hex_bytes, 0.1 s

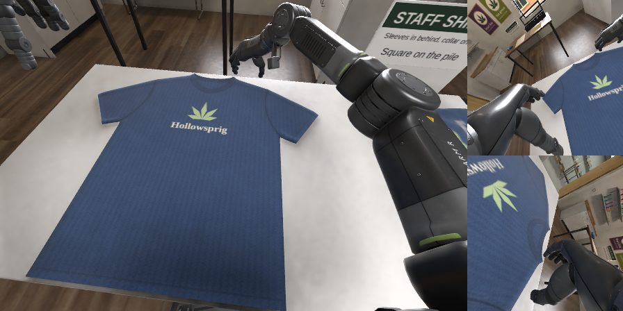R 61 386 619, 10 93 36, -96 0 27, 72, tips 15 4 124, 21 91 126, 4 92 125, -12 90 122, -27 93 108. L -279 146 308, 0 100 0, 15 0 -99, 96, tips 15 12 123, 21 -106 124, 4 -106 125, -13 -107 122, -28 -104 102. Base. Head -9 46. Camera 451, 2 82 57, 100 -3 0

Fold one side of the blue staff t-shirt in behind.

8207FA86B8008008005148007E58008008008008007EE800800800800800800800800800800800800800000800800800800800800800800800800800800800800800800800800800800
